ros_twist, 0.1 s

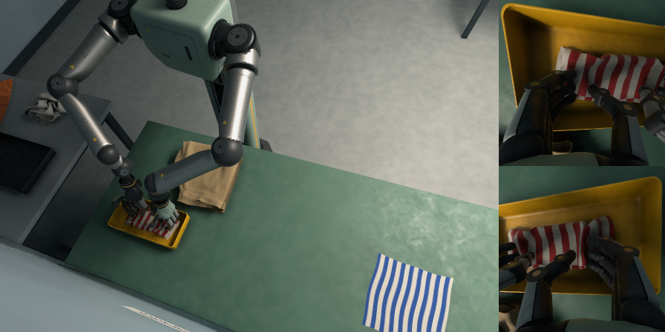R 622 -40 40, 39 16 -91, 10 -99 -13, 18, tips 0 -18 145, 23 17 147, 0 17 147, -23 17 147. L 609 83 30, 25 -9 -96, 11 -99 12, 18, tips 0 19 145, 23 -17 147, 0 -17 146, -23 -17 147. Base. Camera 782 695 1280, -38 -29 -88, -44 89 -10

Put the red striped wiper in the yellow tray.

right_twist: {linear: {x: -0.001, y: 0.000, z: -0.022}, angular: {x: 0.00, y: 0.00, z: 0.00}}
right_gripper: {position: 0.018}
right_thumb: {thumb_x: 0.000, thumb_y: 0.000, thumb_z: 0.000}
right_index: {index_x: 0.000, index_y: 0.000, index_z: 0.000}
right_middle: {middle_x: 0.000, middle_y: 0.000, middle_z: 0.000}
right_ring: {ring_x: 0.000, ring_y: 0.000, ring_z: 0.000}
left_twist: {linear: {x: 0.000, y: 0.000, z: 0.000}, angular: {x: 0.00, y: 0.00, z: 0.00}}
left_gripper: {position: 0.018}
left_thumb: {thumb_x: 0.000, thumb_y: 0.000, thumb_z: 0.000}
left_index: {index_x: 0.000, index_y: 0.000, index_z: 0.000}
left_middle: {middle_x: 0.000, middle_y: 0.000, middle_z: 0.000}
left_ring: {ring_x: 0.000, ring_y: 0.000, ring_z: 0.000}
cmd_vel: {linear: {x: 0.000, y: 0.000}, angular: {z: 0.00}}
